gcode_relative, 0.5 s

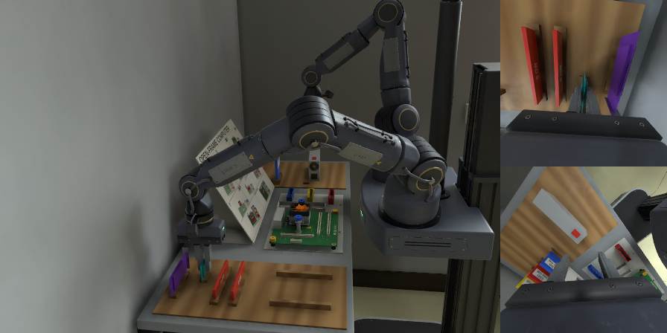R 339 -309 176, 0 0 -100, -79 62 0, 56. L 579 342 39, 0 0 -100, 100 -1 0, 9. Base. Camera 257 1326 679, 18 -92 -35, -98 -17 -5

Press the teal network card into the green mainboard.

T1 G91 G1 X-4.4 Y-75.4 Z-7.9 A-0.3 B-0.1 C30.3 S55.7
T2 G91 G1 X0.0 Y-0.3 Z0.2 A0.0 B0.0 C0.0 S0.0
